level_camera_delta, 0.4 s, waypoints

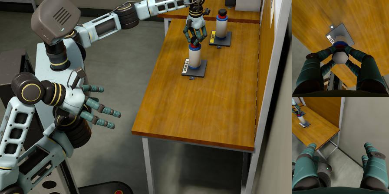R -167 709 733, 74 62 28, 43 -11 -90, 112, tips 19 -66 131, 19 66 131, -19 66 131, -19 -66 131. L 154 985 1431, 0 100 0, 66 1 -75, 18, tips 19 17 130, 19 -17 131, -19 -17 130, -19 17 131. Base. Camera 1156, -5 68 73, 100 7 0

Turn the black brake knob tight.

R500500500 L501499499499620500485t500490496i500521491m500517493r500479491 B500500500
